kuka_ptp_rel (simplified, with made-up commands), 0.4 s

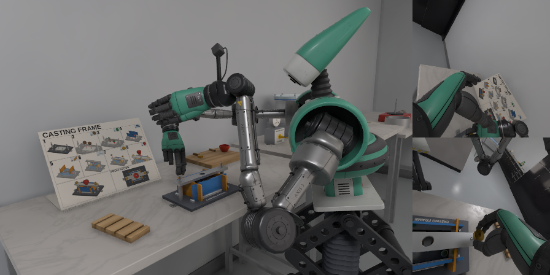R joints 96 1 -76 50 114 -87 -71, 517 104 127, 0 -1 -100, -51 86 -1, 22, tips 17 28 125, 24 65 126, 6 65 125, -10 43 56, -22 42 51. L joints 39 42 18 141 49 -93 109, 465 253 373, 68 -70 -23, -69 -71 14, 96, tips 15 12 123, 21 -106 124, 4 -106 125, -13 -107 122, -28 -104 102. Torso joints 228. Base. Camera 127 1030 455, 29 -93 -21, -96 -29 -4

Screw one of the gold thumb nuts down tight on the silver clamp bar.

R: PTP_REL {A1 -0.75, A2 0.12, A3 -0.10, A4 -0.24, A5 -0.43, A6 0.27, A7 -0.71}
R: GRIP(7.3)
